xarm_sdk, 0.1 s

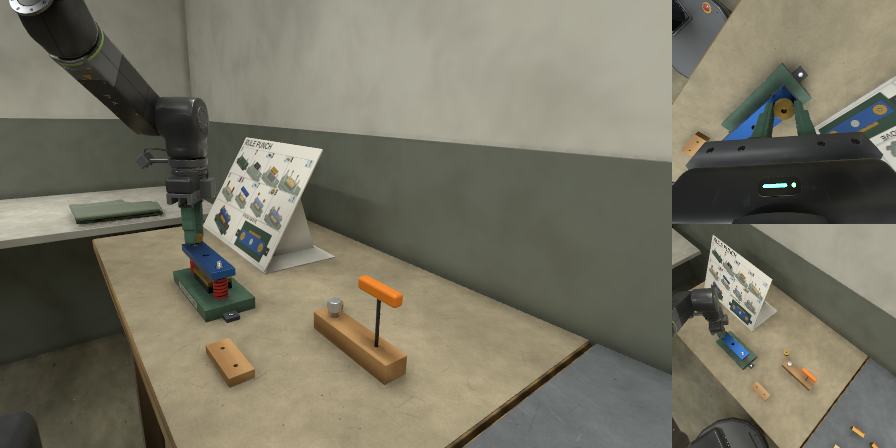R 363 453 103, 0 0 -100, 41 91 0, 28. Base. Camera 330 -331 342, 38 88 -28, 92 -39 2
arm.set_servo_cartesian([363.0, 452.8, 103.2, -179.9, -0.1, 155.8])
arm.set_gripper_position(219)
base.move(0.0, 0.0, 0.0)

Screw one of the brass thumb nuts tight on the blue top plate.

arm.set_servo_cartesian([363.4, 452.8, 103.4, -179.8, -0.1, 126.3])
arm.set_gripper_position(2)
base.move(0.1, -0.1, 0.0)
